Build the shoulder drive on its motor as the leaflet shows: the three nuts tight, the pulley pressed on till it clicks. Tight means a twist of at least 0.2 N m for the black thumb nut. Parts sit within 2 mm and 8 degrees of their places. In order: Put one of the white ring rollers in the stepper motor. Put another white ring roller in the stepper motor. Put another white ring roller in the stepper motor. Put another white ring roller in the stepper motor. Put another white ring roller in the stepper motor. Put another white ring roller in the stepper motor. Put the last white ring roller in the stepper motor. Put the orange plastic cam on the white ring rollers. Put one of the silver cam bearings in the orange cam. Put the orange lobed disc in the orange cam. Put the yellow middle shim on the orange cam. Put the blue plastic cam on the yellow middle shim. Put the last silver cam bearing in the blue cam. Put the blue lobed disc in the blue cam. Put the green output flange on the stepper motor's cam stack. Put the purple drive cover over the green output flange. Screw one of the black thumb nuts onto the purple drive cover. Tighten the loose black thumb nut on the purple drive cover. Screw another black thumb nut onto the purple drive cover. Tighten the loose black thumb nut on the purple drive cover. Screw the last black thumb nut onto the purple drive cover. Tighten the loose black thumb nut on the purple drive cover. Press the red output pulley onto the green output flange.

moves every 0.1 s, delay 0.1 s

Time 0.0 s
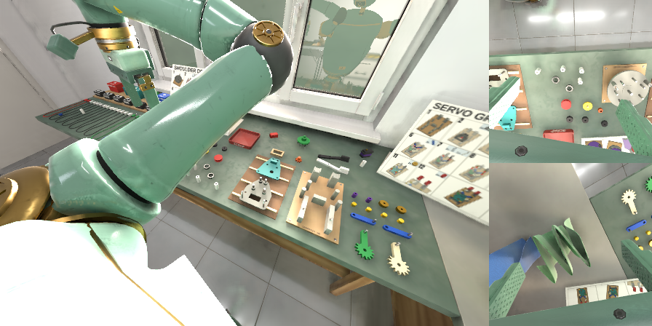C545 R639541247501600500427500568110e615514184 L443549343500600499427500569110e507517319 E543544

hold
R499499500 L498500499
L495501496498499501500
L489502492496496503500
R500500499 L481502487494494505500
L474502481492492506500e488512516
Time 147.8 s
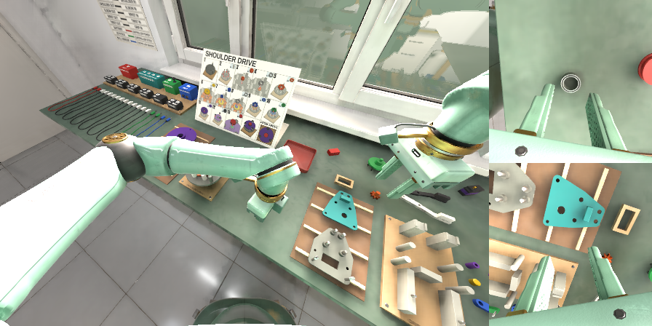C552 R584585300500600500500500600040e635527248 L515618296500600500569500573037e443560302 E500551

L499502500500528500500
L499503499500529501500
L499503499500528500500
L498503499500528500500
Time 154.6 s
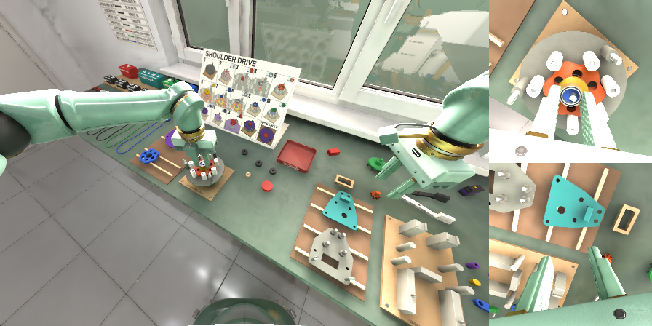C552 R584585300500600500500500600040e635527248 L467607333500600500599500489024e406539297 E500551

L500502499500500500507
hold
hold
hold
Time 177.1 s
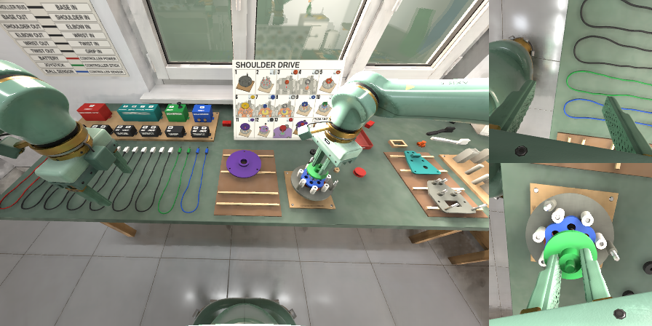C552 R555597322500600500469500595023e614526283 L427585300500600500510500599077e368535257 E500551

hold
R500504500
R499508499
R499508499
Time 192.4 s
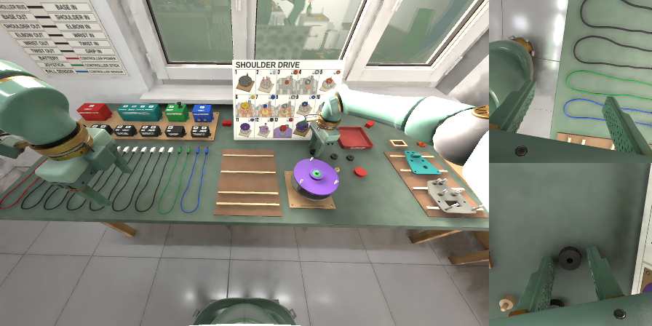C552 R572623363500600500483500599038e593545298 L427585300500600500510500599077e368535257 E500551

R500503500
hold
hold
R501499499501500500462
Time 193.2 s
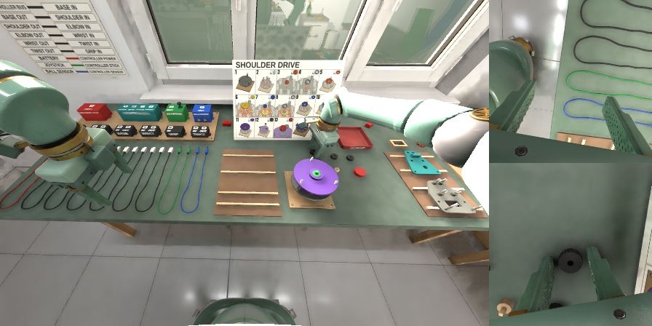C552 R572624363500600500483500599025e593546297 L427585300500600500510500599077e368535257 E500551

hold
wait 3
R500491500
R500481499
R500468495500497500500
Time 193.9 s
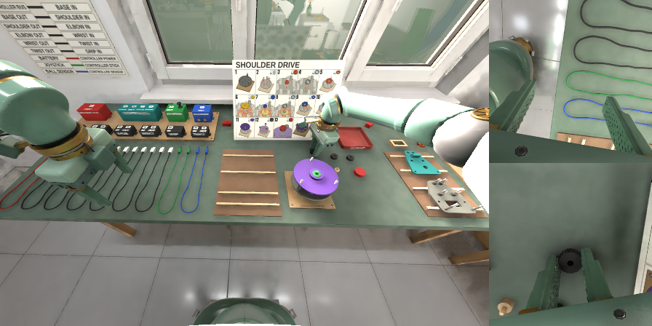C552 R572621363500600501483499599025e594543297 L427585300500600500510500599077e368535257 E500551

R499459491499492500500
R499462482499484500500
R498473474499476500500
R498484471499473500500
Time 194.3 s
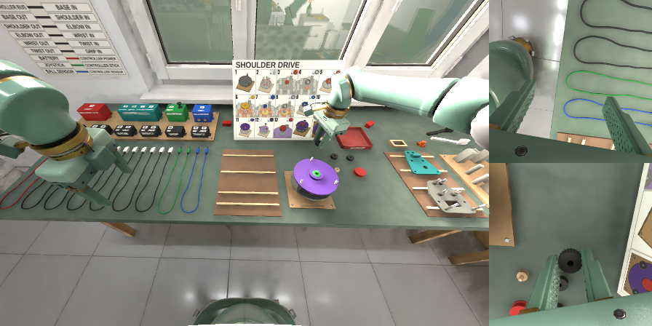C552 R571606357500600501465499594025e602533292 L427585300500600500510500599077e368535257 E500551

R498491470499472500500
R498494469499471500500
R498494470499472500500
R498494470499472501500
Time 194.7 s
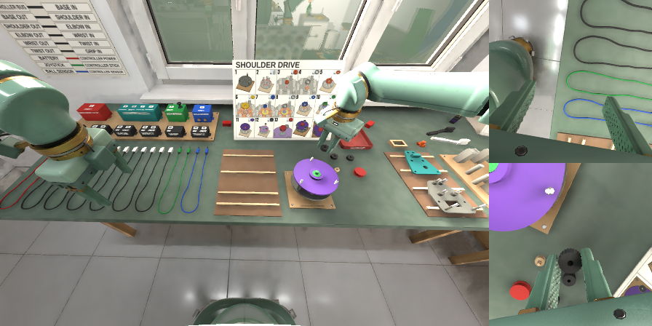C552 R570602344500600501429500571025e611528286 L427585300500600500510500599077e368535257 E500551

R498495470499472501500
R498495470499472500500
R497495470500472500500
R497495470499472500500
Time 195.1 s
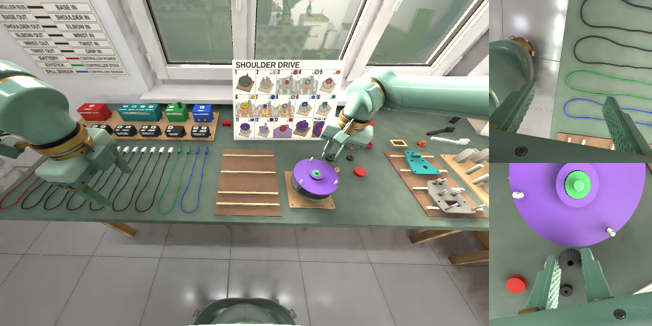C552 R569600332500600501406500535025e617526279 L427585300500600500510500599077e368535257 E500551

R498494472499473500500
R498495476499476500500
R499497480499481500500
R499498486500487500500e504496494
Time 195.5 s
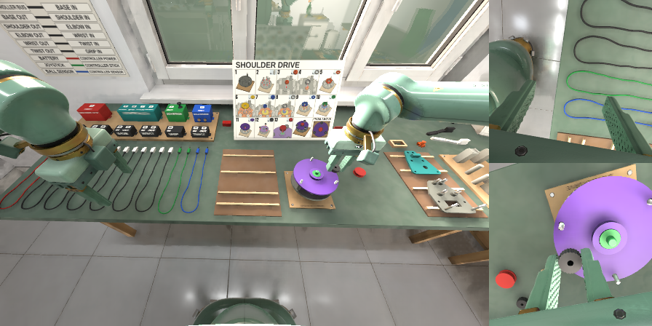C552 R568598321500600500400500498025e621524274 L427585300500600500510500599077e368535258 E500551

R499498491500493500500e502494496
R500499496499497500500e500498499
R500499499
hold
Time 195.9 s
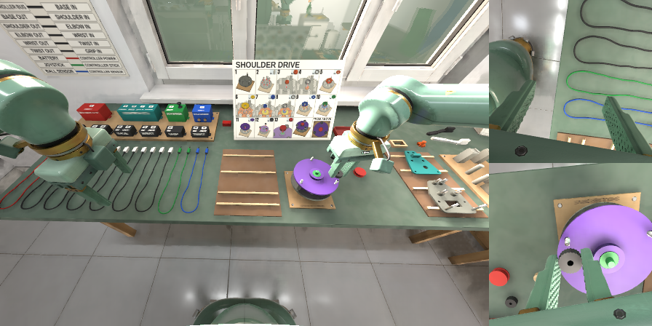C552 R567597317500600500401500488025e621523274 L427585300500600500510500599077e368535258 E500551

hold
R501500496
R502501491
R502501491
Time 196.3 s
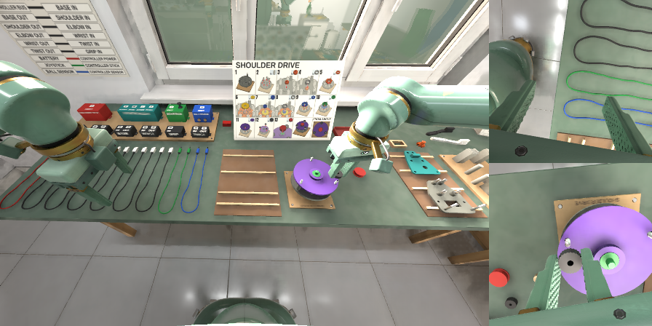C552 R568598316500600500401500488025e622524273 L427585300500600500510500599077e368535258 E500551

R501501493
hold
R500501498
R500502499
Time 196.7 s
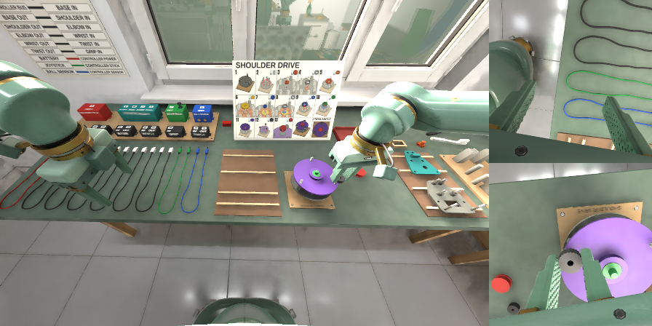C552 R568598314500600500401500488025e623524272 L427585300500600500510500599077e368535258 E500551

R500503500
R500503500
R500504500
hold
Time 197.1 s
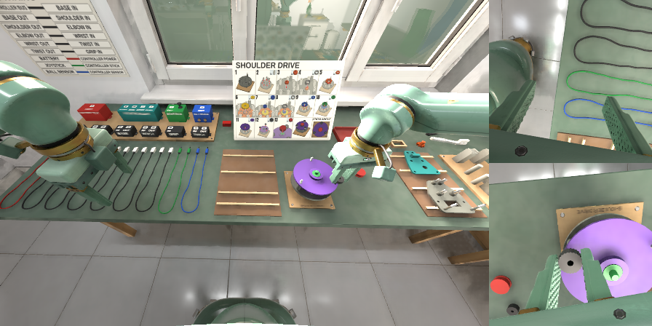C552 R568599314500600500401500488025e623524272 L427585300500600500510500599077e368535258 E500551

hold
hold
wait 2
R500499498
hold
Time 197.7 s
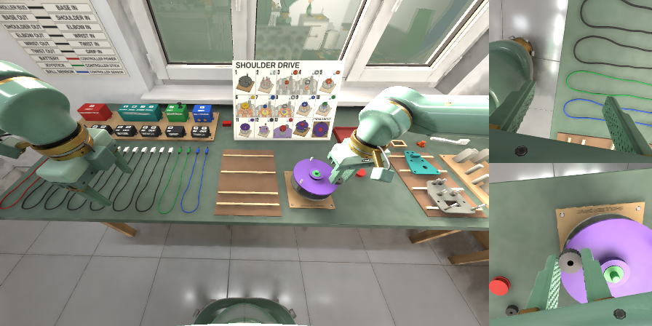C552 R568600314500600500401500488025e623525272 L427585300500600500510500599077e368535258 E500551

hold
R500502498
R500504498
R500505498
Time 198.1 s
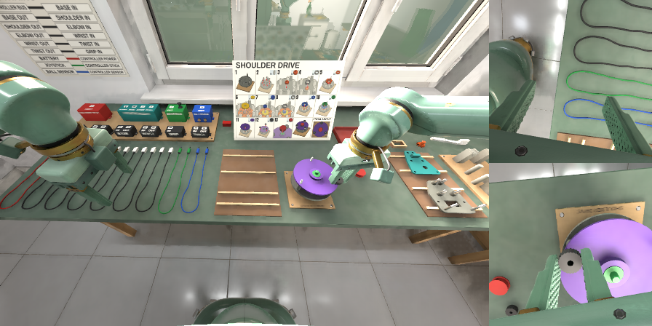C552 R568601314500600500401500488025e623525272 L427585300500600500510500599077e368535258 E500551

R500504498500503500500
R500502498500521500500
R500500497500541500500
R500500497500550500500
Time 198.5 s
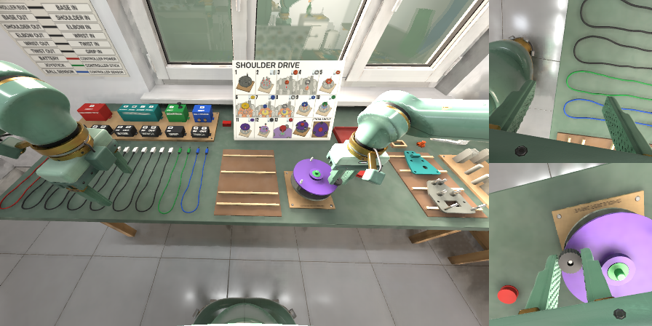C552 R568602314500600501402500520025e624527272 L427585300500600500510500599077e368535258 E500551

R500500497499552500500
R500500497499553500500
R500500497500552500500e500503500
R500500497499552499500
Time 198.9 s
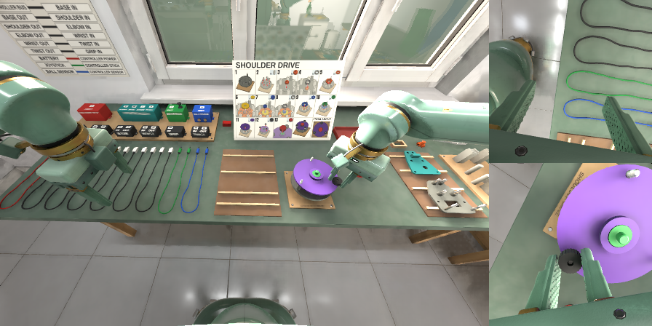C552 R568601314500600501446499584025e624529271 L427585300500600500510500599077e368535257 E500551

R500500497499552499500
R500500497500553500500
R500500497499552500500
R500500498499552500500
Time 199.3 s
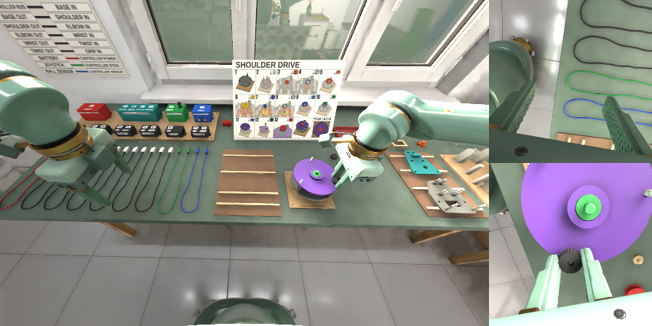C552 R568601314500600500521500598025e625532271 L427585300500600500510500599077e368535257 E500551

R500500498500552499500
R500500498499552499500
R500500498499552500500
R500500498500552500500e501504499
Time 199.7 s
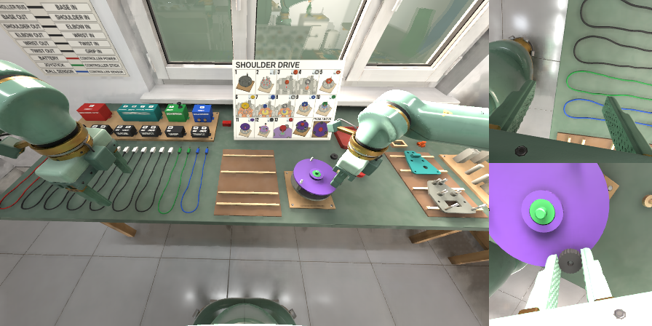C552 R568601314500600500584500553025e625535271 L427585300500600500510500599077e368535257 E500551

R500500498500552499500
R500500498500552499500
R500500498500551500500
R500500498499553500500
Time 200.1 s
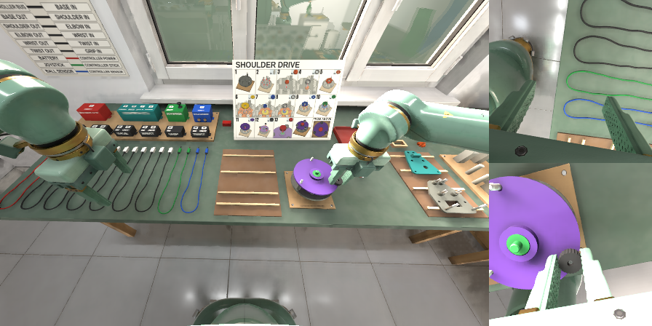C552 R568601314500600501599500488025e625536271 L427585300500600500510500599077e368535257 E500551

R500500498499552499500
R500500498499552499500
R500500498499552499500e500504500
R500500498500552499500
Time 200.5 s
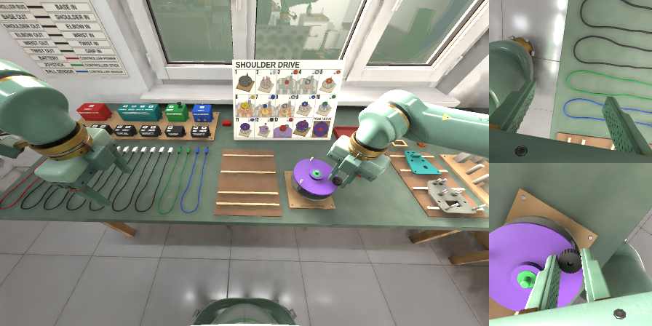C552 R568601314500600500553501415025e626540270 L427585300500600500510500599077e368535257 E500551

R500500498499552499500
R500500498499552500500
R500500498500553500500
R500500497499552500500
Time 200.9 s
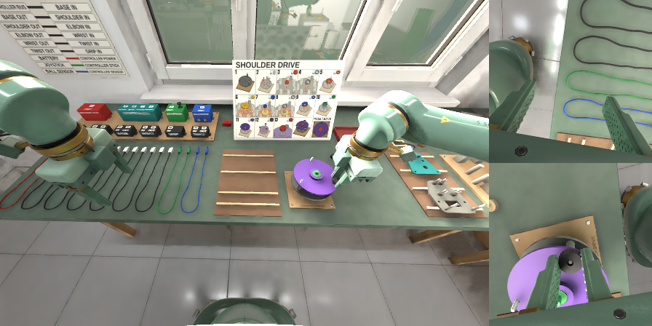C552 R568602314500600501476501403025e626544270 L427585300500600500510500599077e368535257 E500551

R500500497499550500500
R500499497499540500500e500503500
R500499497499529500500
R499499497499524500500
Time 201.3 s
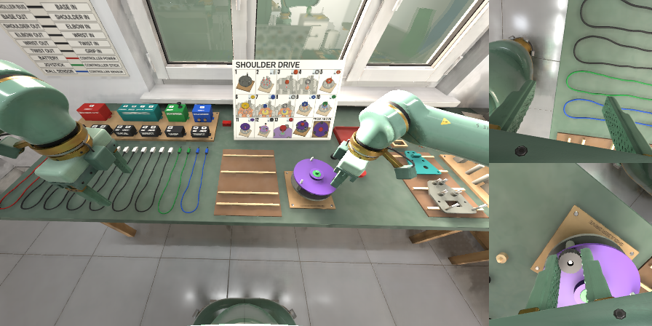C552 R568601314500600501425500434025e626546270 L427585300500600500510500599077e368535257 E500551

R499499498499523500500e498511500
R499499497499520500500e496525499
R499499497499516500500e495530498
R499499497499510500500e496522498
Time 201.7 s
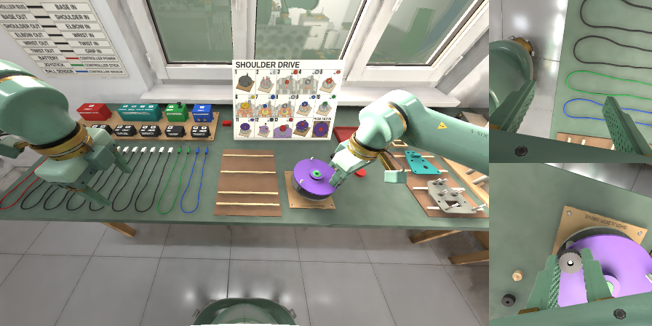C552 R568601314500600500409501459025e624554269 L427585300500600500510500599077e368535257 E500551

hold
R499499497500501501500
hold
R499499497499500500500
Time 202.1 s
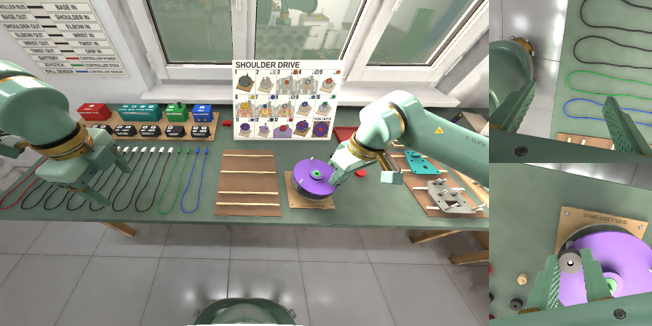C552 R568602314500600501407500463025e624557269 L427585300500600500510500599077e368535257 E500551

hold
hold
R499499497499500500515
R499499497499500500506
hold
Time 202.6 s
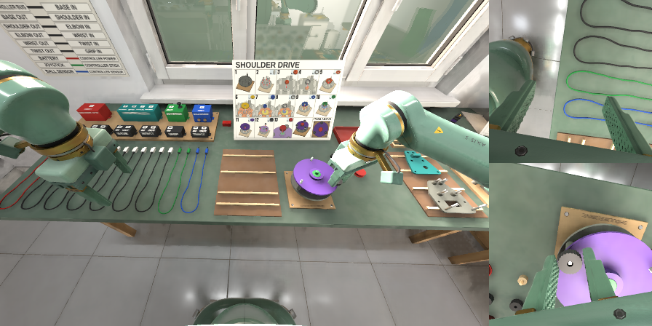C552 R568602314500600500407500463031e624557269 L427585300500600500510500599077e368535258 E500551

R500500500
R500500500500488500500
R500499500500466501500
R500499500500452501500
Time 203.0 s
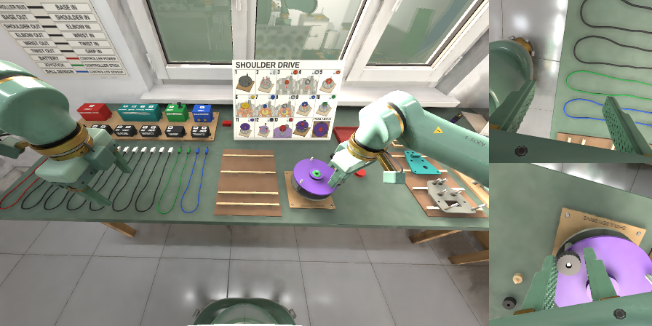C552 R568602314500600500419500442031e624556269 L427585300500600500510500599077e368535258 E500551

R500500500500448500500
R500500499500448500500
R500499499500447501500
R500499499500447501500
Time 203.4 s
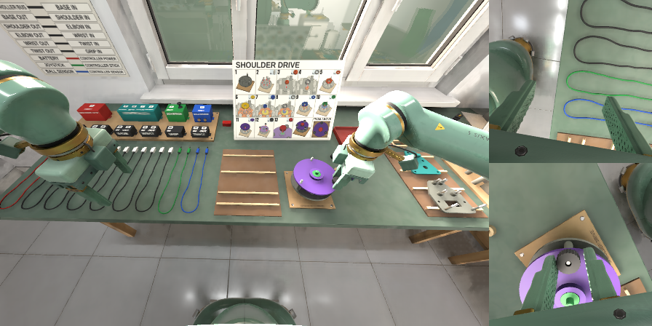C552 R568602314500600500485500401031e625551270 L427585300500600500510500599077e368535258 E500551

R500499500500447501500
R500499500501448501500
R500499499501448500500
R501499499500448500500
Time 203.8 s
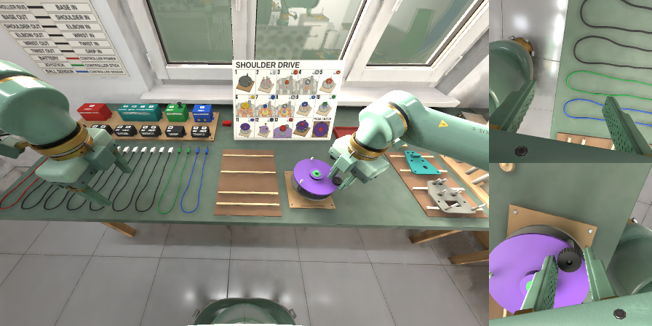C552 R568602314500600500562500421031e625548270 L427585300500600500510500599077e368535258 E500551

R500499500500447501500
R500500500500448501500
R500500499500448500500
R500499500500448500500
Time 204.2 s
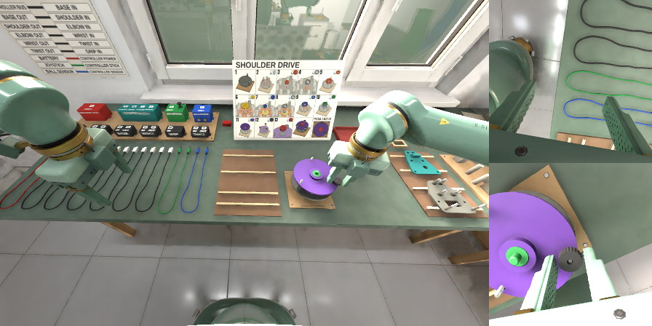C552 R568602314500600500599500490031e626545270 L427585300500600500510500599077e368535258 E500551

R500499500500447501500
R501499499500448501500
R501499499500448501500
R500499500500447501500e500490501
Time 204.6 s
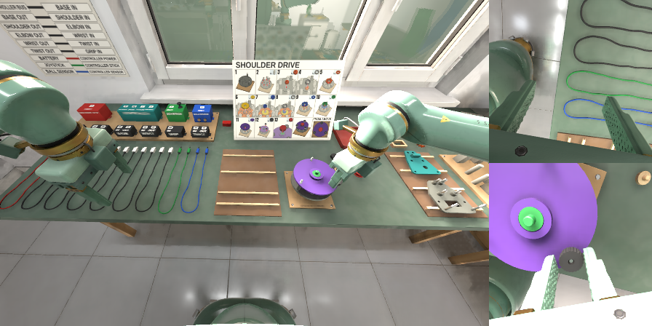C552 R568602313500600500576500565031e626542270 L427585300500600500510500599077e368535258 E500551

R500500500501447501500
R500500499500448500500
R500499499500447500500
R500499500500448501500
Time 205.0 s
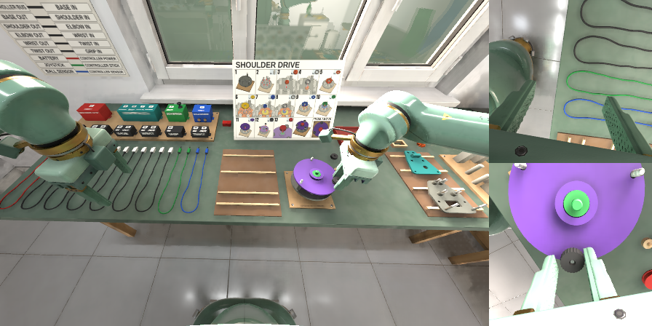C552 R568602313500600500505500600031e626538271 L427585300500600500510500599077e368535257 E500551

R500499500500448501500
R500500499500447500500
R500500500500448500500
R500499500500456500500
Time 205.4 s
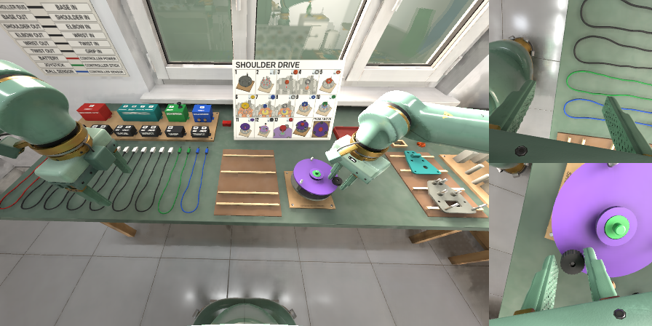C552 R568602314500600500431500573031e625535271 L427585300500600500510500599077e368535258 E500551

R500499501500470500500
R500500500500483500500
R500500500
R500499500500499500500
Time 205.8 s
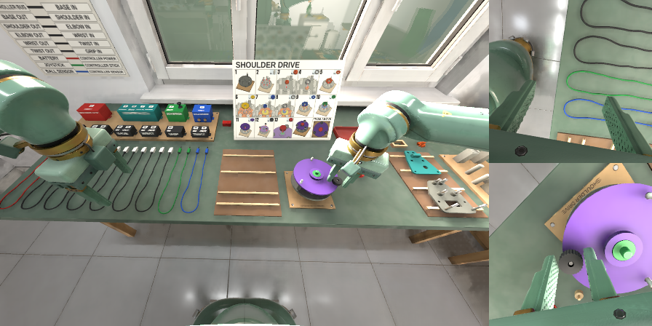C552 R568602314500600500413500549031e625534271 L427585300500600500510500599077e368535257 E500551

hold
R499499499500500500469
hold
hold
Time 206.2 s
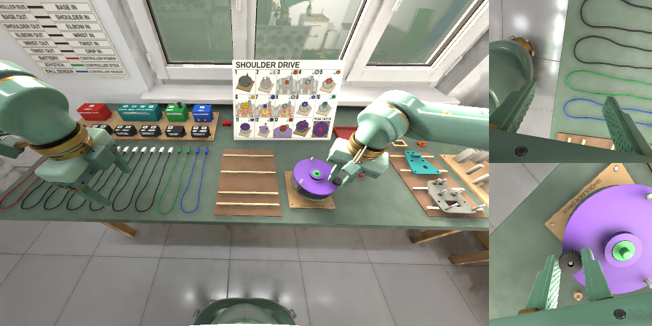C552 R568601314500600500413500549025e625534271 L427585300500600500510500599077e368535257 E500551

hold
R500500500500512500500
R500500500500534500500e500501500
R500500500500549500500
R500500499500553500500
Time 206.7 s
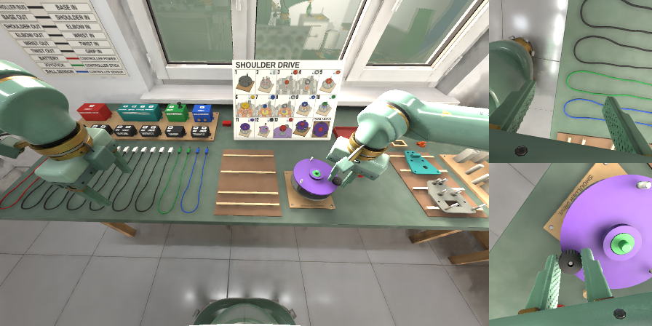C552 R568602314500600500434500575025e625535271 L427585300500600500510500599077e368535258 E500551

R500500499500553499500
R500500499500553499500
R500500499500553500500
R500500499500554500500
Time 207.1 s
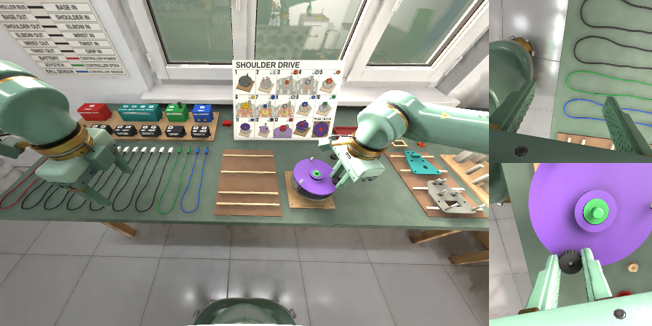C552 R568602314500600500509500600025e625539271 L427585300500600500510500599077e368535257 E500551

R500499499500554500500
R500499499500553500500
R500499498500553499500
R500499498499553499500
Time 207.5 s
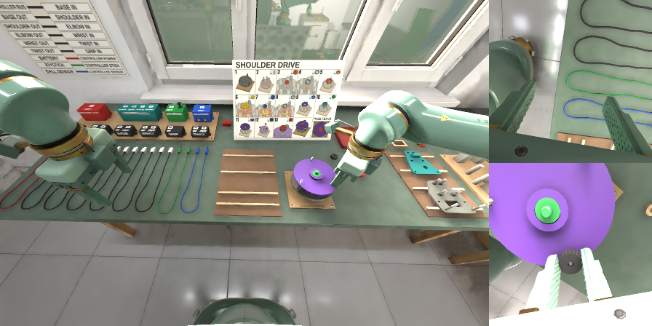C552 R568602314500600501579500561025e626542270 L427585300500600500510500599077e368535257 E500551

R499499498499553500500e500504500
R499499498500553499500
R499499498500553499500
R499499498500553500500
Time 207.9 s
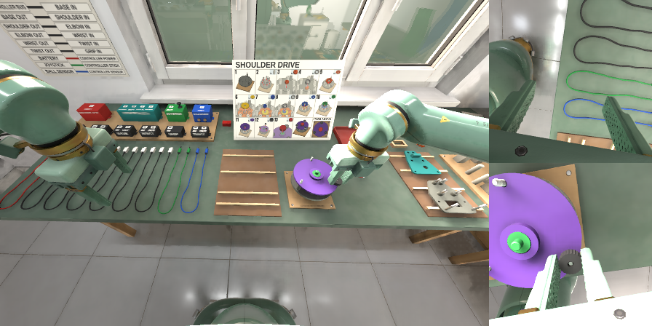C552 R568602314500600501599500484025e625545270 L427585300500600500510500599077e368535257 E500551

R499499498499553500500
R499499498499552500500
R498499498500552500500
R498499498499553500500
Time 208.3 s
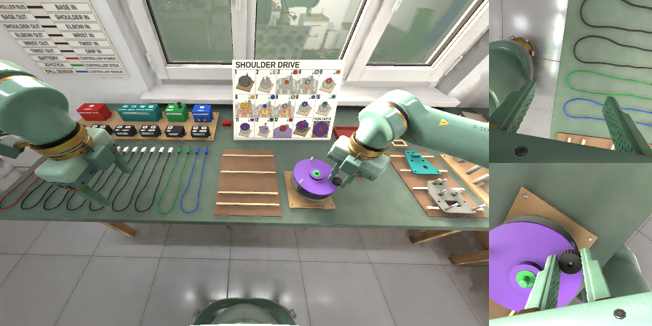C552 R568602314500600501557501417025e625549270 L427585300500600500510500599077e368535257 E500551

R498499498499553500500
R498499498499553500500
R498499499499552500500
R498499499499553500500
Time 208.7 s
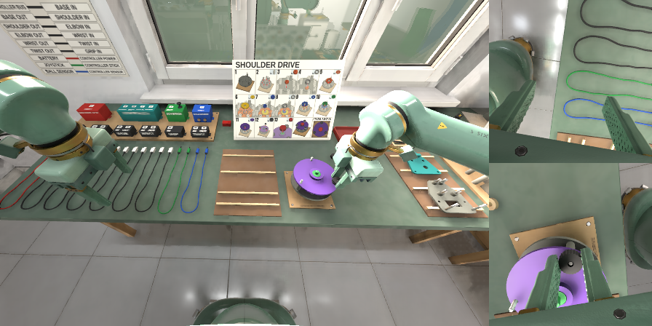C552 R568602314500600500489500401025e625552269 L427585300500600500510500599077e368535257 E500551

R498499499500554500500e498507500
R498499499500553500500
R498499499500543500500
R498499499500527500500
